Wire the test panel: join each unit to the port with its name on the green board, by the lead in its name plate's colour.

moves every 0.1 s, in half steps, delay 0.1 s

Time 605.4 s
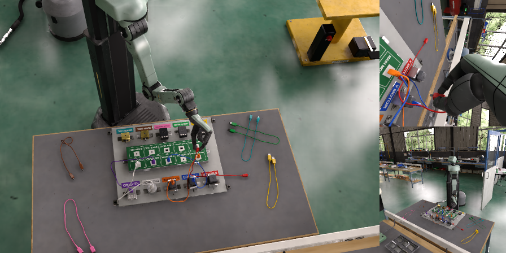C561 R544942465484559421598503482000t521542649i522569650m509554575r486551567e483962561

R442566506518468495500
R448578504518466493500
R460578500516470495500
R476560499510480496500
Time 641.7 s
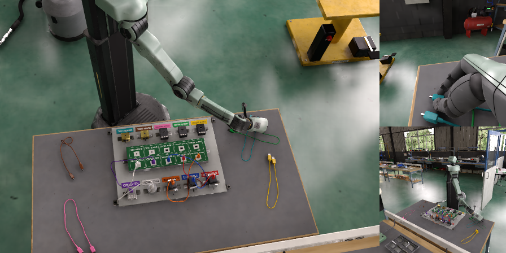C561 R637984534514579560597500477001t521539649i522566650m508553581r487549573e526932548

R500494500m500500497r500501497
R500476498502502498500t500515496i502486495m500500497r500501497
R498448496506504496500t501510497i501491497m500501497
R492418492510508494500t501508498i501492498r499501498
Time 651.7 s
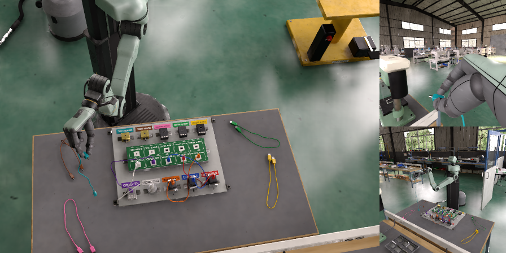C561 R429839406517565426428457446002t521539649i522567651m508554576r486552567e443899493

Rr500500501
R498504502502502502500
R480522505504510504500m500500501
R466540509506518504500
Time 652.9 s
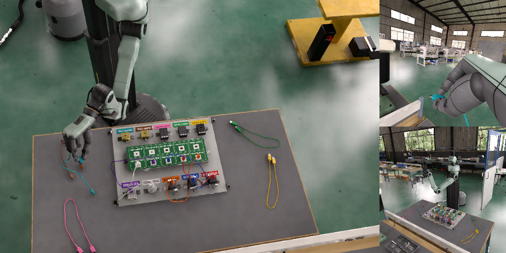C561 R422860410499575433428453448002t521539649i522567651m508554576r486552568e446911498

R531584527530486545500
R535580535532486547500
R538578544532484547500
R542574550532484545500t501510497i502490497
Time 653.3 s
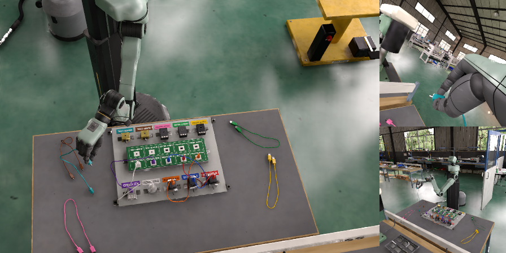C561 R428879417477584451453446430002t521539649i522567651m508554577r486552568e453923504

R544572554532486545500t501512496i502488496m500500499
R544572558532486547500t501513496i502487495
R544572560534486547500t501514496i502485495
R544570560534486545500t501516495i503484494r500500499
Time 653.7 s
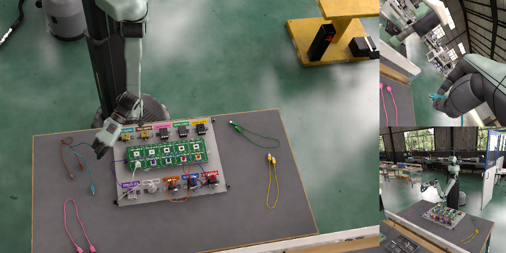C561 R437895430451581467481453414002t521539649i522567650m508554576r486552568e463936515

R546570562532486545500t501517495i503483494
R546570562532486547500
R546572562534486547500
R544572564532484545500
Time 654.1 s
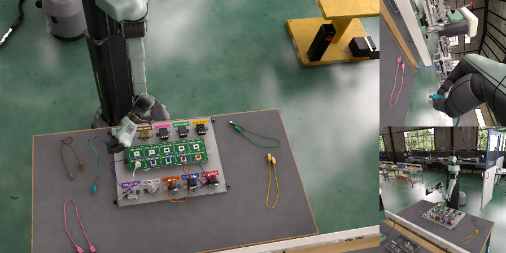C561 R446910445427565478505473404002t521539649i522567651m508554576r486552567e471949530

R544570562530480541500
R542562558525476535500
R542552550519466523500
R544542542516456509500
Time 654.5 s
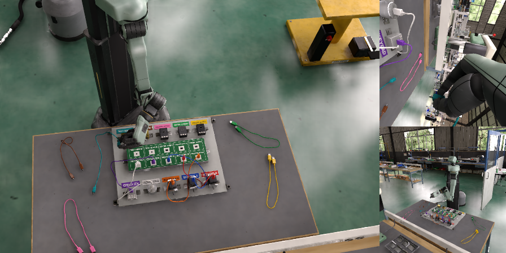C561 R455924458415546475527497404002t521539649i522567651m508554576r486552567e474959550

R543536536512448498500
R541532532510444494500
R539530528510446492500
R537528525508450492500
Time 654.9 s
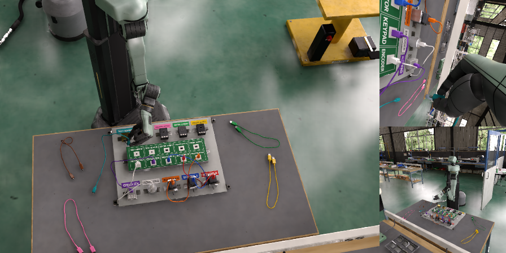C561 R465932465430548447563506422001t521539649i522567651m508554576r486552567e468965566

R533528523508450492500
R531528523508450492500
R529528521508452492500
R529530519510452492500
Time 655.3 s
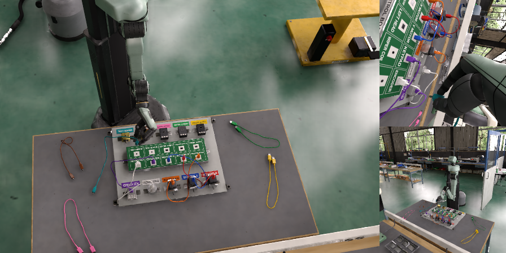C561 R474939470456554428587507452001t521539649i522567651m508554576r486552567e462967576

R527534517510452492500
R525536515508452492500
R523538515508450492500
R520544513510446492500
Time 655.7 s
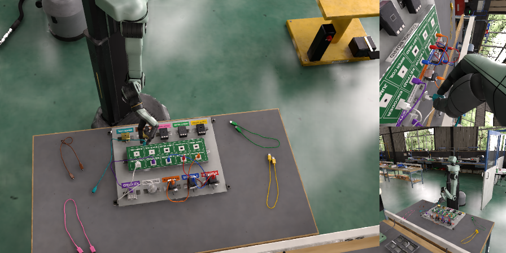C561 R481947473487560421599505487001t521539649i522567651m508554576r486552567e460968580

R518550509512444492500
R514554507510446492500
R508556502508450492500
R504548502508462494500
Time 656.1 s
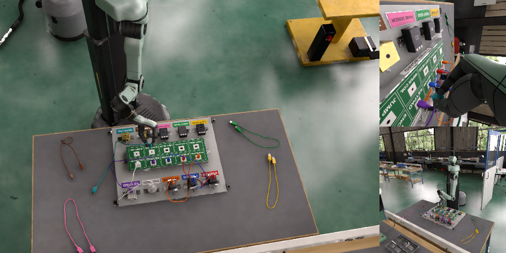C561 R487959476522565427596499528001t521539649i522567651m508554576r486552567e458967576

R502534500506478498500
R500520500504490500500t502516495i503484494
Rt502511497i502489496
R500500500500500500500t501508498i501492497
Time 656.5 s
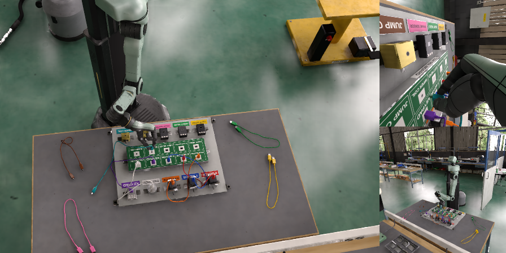C561 R488965477534567434590496543002t521539649i523567651m508554576r486552567e456966571

R500500500r500500501
Ri501491497
R500504500
R500510498502500498500
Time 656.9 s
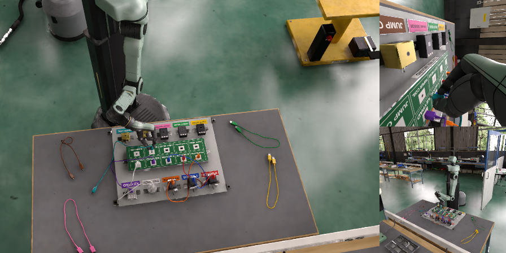C561 R488965476534567434590496542002t521539649i522567651m508554576r486552568e456967572

R502514498
R502514498
R500512500
R500510500
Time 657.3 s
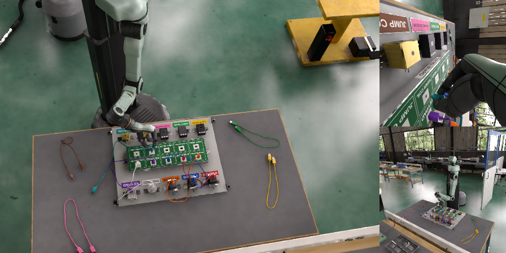C561 R488968476534567434590495542002t521539649i522567651m508554576r486552568e456967572

R500506500
R500506500
R500506500
R500506500
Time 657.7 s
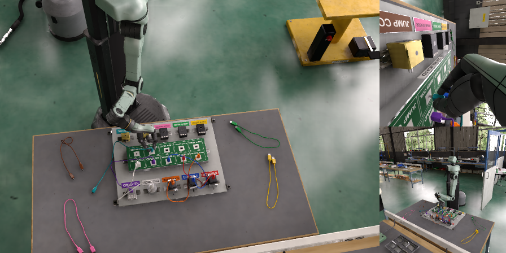C561 R488970476534567434590495542002t521539649i522567651m508554576r486552568e456967573

hold
hold
R500504500
R498506502t501509498i501490497
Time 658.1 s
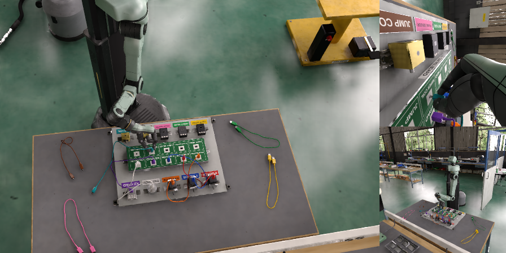C561 R488971476534567434590495542002t521539649i522567651m508554576r486552568e457967573

R498506502t502511497i502488496
R498506500t502513496i502486495r500500499
R500506498t502514496i502484495
Rt502516496i503482494
